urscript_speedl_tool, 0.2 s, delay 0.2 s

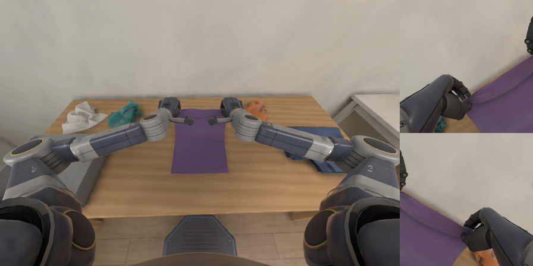R 109 430 464, -10 86 50, 0 -50 87, 2, tips 17 45 121, 21 61 125, 4 62 125, -12 57 122, -27 59 109. L -103 429 464, 10 86 50, 0 50 -87, 6, tips 17 -42 122, 21 -63 126, 3 -62 125, -13 -57 122, -27 -59 109. Base. Head 0 52. Camera 1427, 0 79 62, 100 0 0

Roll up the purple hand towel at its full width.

speedl(in_tool([-0.003, -0.008, -0.006, 0.00, 0.00, 0.00]), a=5) # right
rq_move(255) # right
set_thumb([0.000, 0.000, 0.000]) # right
set_index([0.000, 0.000, 0.000]) # right
set_middle([0.000, 0.000, 0.000]) # right
set_ring([0.000, 0.000, 0.000]) # right
set_little([0.000, 0.000, 0.000]) # right
speedl(in_tool([-0.001, 0.003, -0.005, 0.00, 0.00, 0.00]), a=5) # left
rq_move(255) # left
set_thumb([0.000, 0.000, 0.000]) # left
set_index([0.000, 0.000, 0.000]) # left
set_middle([0.000, 0.000, 0.000]) # left
set_ring([0.000, 0.000, 0.000]) # left
set_little([0.000, 0.000, 0.000]) # left
set_base([0.012, 0.000, 0.00])
set_head([0.00, 0.00])
